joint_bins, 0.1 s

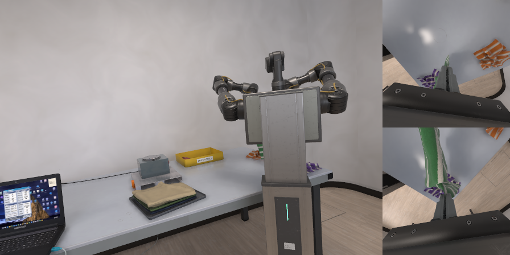R joints 119 9 -107 110 -69 22 102, 451 -60 294, 0 0 -100, 100 0 0, 2. L joints 121 22 -112 118 -68 22 94, 451 151 296, -1 0 -100, 100 0 -1, 3. Torso joints 761. Base. Camera -1232 45 545, 93 34 -12, 33 -94 -11

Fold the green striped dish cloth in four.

128 127 128 129 128 129 128 0 129 129 128 130 128 128 129 13 128 136 128 137
